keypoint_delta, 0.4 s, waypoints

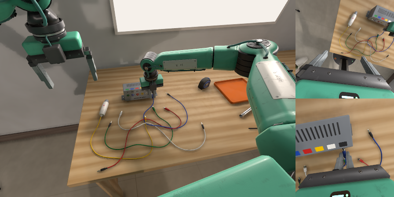R 27 519 532, 8 100 1, 98 -8 19, 9. L -216 239 311, 0 100 0, 95 0 30, 110. Camera 573, 0 71 70, 100 0 0

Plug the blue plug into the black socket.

R500501502510498502491500498 L500499499501501499501501500
